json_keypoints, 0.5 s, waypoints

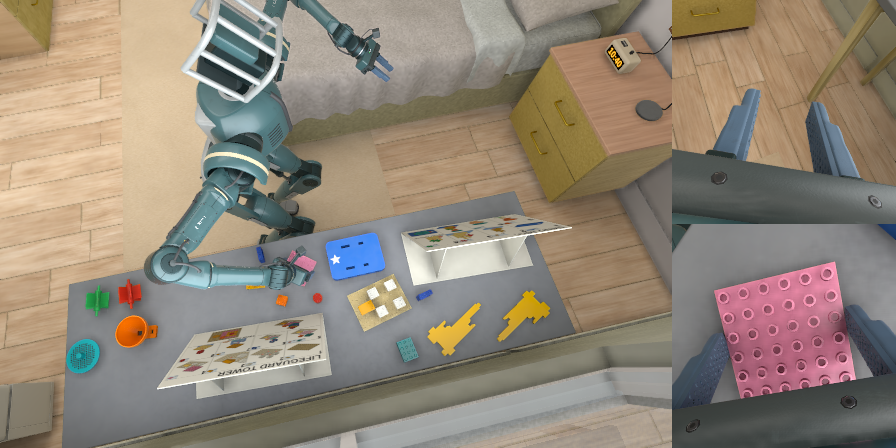R 216 -397 15, 13 38 -91, 94 -33 0, 95. L 462 319 178, 80 -17 -57, -20 -98 1, 39. Base. Camera 403 -700 1256, -6 36 -93, 99 11 -2
{"right": {"points": [200.4, -442.8, 124.8, 162.1, -377.6, 15.3, 270.8, -416.1, 15.0]}, "left": {"points": [366.3, 340.0, 246.8, 456.4, 290.3, 178.3, 468.5, 348.3, 177.8]}, "base": [0.0, 0.0, 0.000]}

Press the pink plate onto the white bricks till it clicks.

{"right": {"points": [201.4, -443.2, 135.9, 169.4, -380.3, 26.3, 265.3, -414.2, 26.0]}, "base": [0.1, 0.1, 0.000]}
